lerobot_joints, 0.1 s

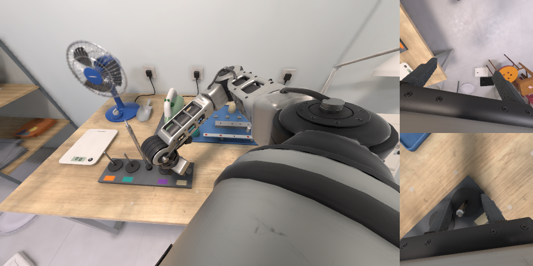R joints 76 46 -109 123 -119 93 168, 321 -236 49, 3 -37 -93, -100 -9 0, 57. L joints -18 128 30 93 126 -94 20, 400 366 396, 0 0 -100, 0 100 0, 110. Torso joints 445. Base. Head -51 45. Camera 91 -63 521, 44 -55 -71, -78 -63 0
{"right_j1.pos": 76.5, "right_j2.pos": 46.4, "right_j3.pos": -109.3, "right_j4.pos": 123.3, "right_j5.pos": -119.4, "right_j6.pos": 93.2, "right_j7.pos": 167.9, "right_grip.pos": 52, "left_j1.pos": -18.3, "left_j2.pos": 127.7, "left_j3.pos": 29.8, "left_j4.pos": 93.3, "left_j5.pos": 126.0, "left_j6.pos": -93.9, "left_j7.pos": 20.5, "left_grip.pos": 100, "t1.pos": 445.2, "forward.pos": 0.0, "left.pos": 0.0, "turn_left.pos": 0.0, "pan.pos": -51.0, "tilt.pos": 45.1}

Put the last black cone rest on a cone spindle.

{"right_j1.pos": 76.0, "right_j2.pos": 45.7, "right_j3.pos": -111.2, "right_j4.pos": 122.0, "right_j5.pos": -120.9, "right_j6.pos": 91.2, "right_j7.pos": 168.3, "right_grip.pos": 43, "left_j1.pos": -18.2, "left_j2.pos": 127.8, "left_j3.pos": 29.8, "left_j4.pos": 93.2, "left_j5.pos": 126.0, "left_j6.pos": -94.0, "left_j7.pos": 20.4, "left_grip.pos": 100, "t1.pos": 444.3, "forward.pos": 0.0, "left.pos": 0.0, "turn_left.pos": 0.0, "pan.pos": -50.9, "tilt.pos": 45.1}
